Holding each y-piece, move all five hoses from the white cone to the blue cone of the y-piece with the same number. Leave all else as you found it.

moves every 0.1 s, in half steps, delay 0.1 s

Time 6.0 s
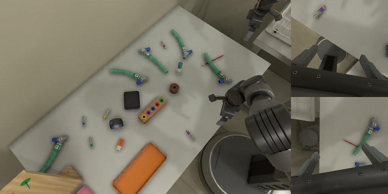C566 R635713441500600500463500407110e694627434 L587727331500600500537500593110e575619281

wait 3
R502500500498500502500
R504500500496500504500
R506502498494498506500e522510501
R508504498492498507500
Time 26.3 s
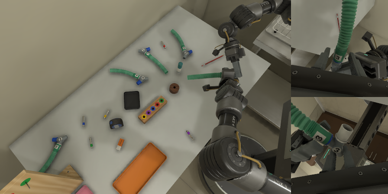C566 R607705367524542412557567548019e658666445 L591706370527564572498425567048e550641264

R511522511518500499500 L474436426
R522550529538500498500 L481454445
R533576548554500497500e496454492 L492478473
R538592560566500498500 L498494496
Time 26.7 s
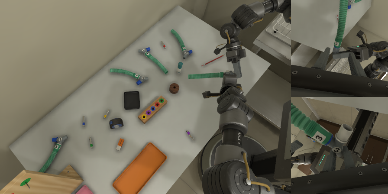C566 R610712371524557421558557559019e658663445 L587697359526563573498425566048e549635252

R540598565568502498500
R538604564568502500500
R536608560564504504500
R531612554558504506500e474514494
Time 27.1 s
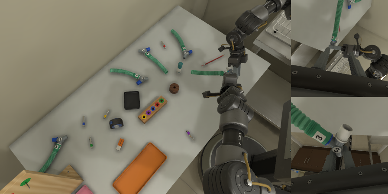C566 R618733384524586454560524577019e656658444 L587696359527564572498425567048e549635251

R527614548550504505500e466526494
R518608533536504504500e462538494
R511598519522502503500
R506578508
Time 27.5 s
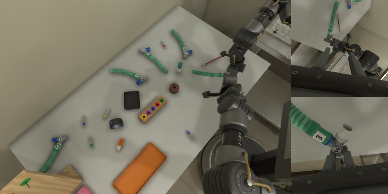C566 R623756392521596482562502579019e650663443 L587696359527564572498425567048e549635251

R502558502
R502536500
R500522498500502500515
hold
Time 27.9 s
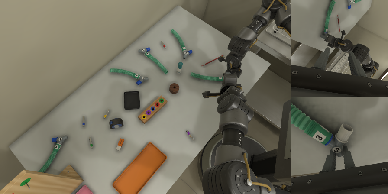C566 R623767393520597484562500579019e646672442 L587696359527564572498425567048e549635251

hold
R500500500
R500498500
R500486500
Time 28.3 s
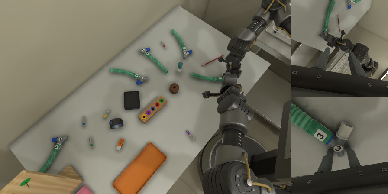C566 R623768393520597484562500578034e646672442 L587696359527564572498425567048e549635251

R500470500
R500454500
R500446500
R500450500
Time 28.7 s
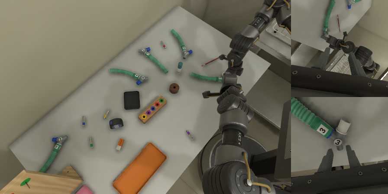C566 R623759393520597484562500578034e648667443 L587696359527564572498425567048e549635251

R500460498e506468498
R502478500
hold
R500500500
